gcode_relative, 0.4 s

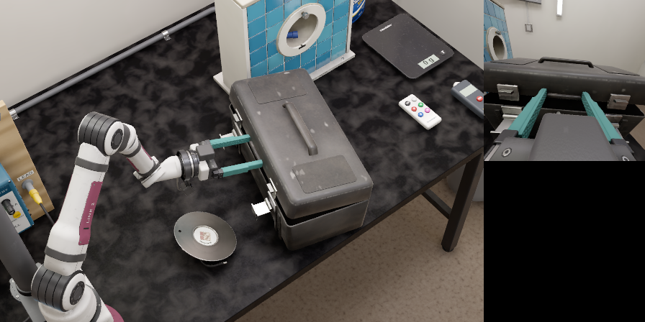R 527 113 931, 95 -25 -19, -25 -97 0, 70. Camera -39 -777 2301, 31 51 -80, 81 -58 -6

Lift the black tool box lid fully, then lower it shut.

G91 G1 X-2.5 Y0.9 Z-20.4 A0.1 B0.3 C0.1 S58.0
